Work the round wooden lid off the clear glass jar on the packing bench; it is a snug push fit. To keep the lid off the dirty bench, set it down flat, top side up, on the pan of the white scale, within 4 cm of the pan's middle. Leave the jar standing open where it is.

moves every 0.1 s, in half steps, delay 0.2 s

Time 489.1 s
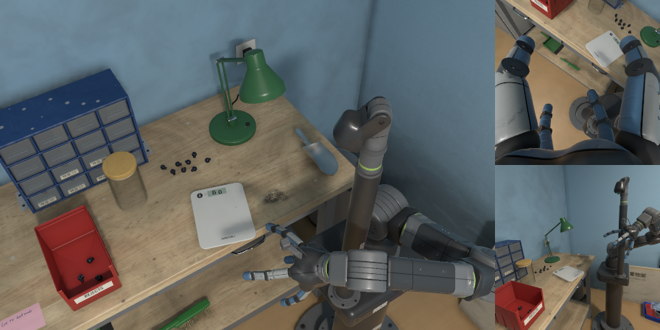C549 R503748391437564543576540552104t500414647i586500647m500534652r414500647e618755386

R506496497m500485495
R530484485494496501500m500486494
R560470472488492504500m500486493
R596452456481488507500m500486493
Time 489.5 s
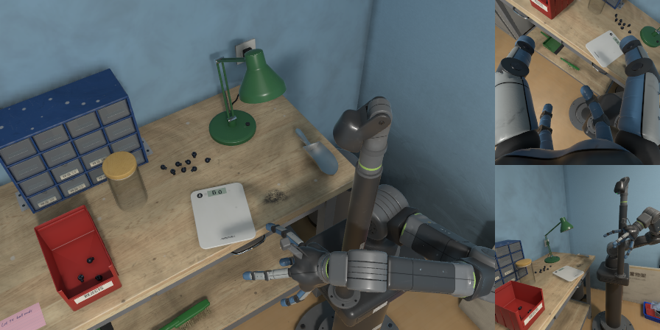C549 R503748391437564543576540552086t500414647i586500647m500516646r414500647e618755386

R621440446477486508500m500487492
R642430440473484508500m500487491
R652424441471484507500m500488491
R661420443469484507500m500489490
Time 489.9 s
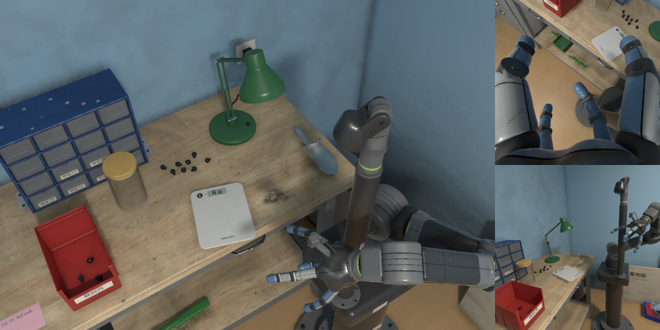C549 R518741384432565533571548552070t500414647i586500647m500500638r414500647e626755391

R662418451469484507500m500489490
R666416463469482509500m500490489
R665414479467482509500m500491489
R663412504465482508500m500494491
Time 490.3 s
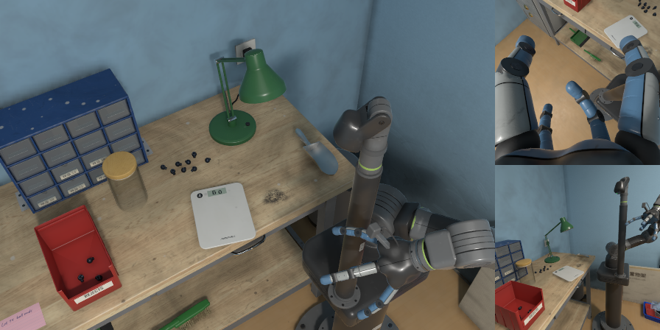C549 R543728375427566515564559549056t500414647i586500647m500486626r414500647e635756401

R657412533462482506500m500497493
R643416570460484504500m500498494e543488590
R625422605460484504500m500499495
R597432636460486503500m500499495
